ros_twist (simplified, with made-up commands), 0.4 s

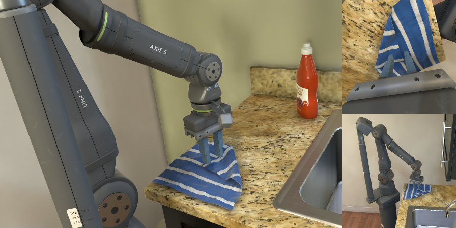R 158 -262 970, 0 0 -100, -45 89 0, 30. Camera -577 -117 1432, 91 -7 -41, -15 -98 -16

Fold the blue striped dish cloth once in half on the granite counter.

twist: {linear: {x: 0.000, y: 0.000, z: -0.016}, angular: {x: 0.01, y: 0.01, z: 0.01}}
gripper: {position: 0.030}
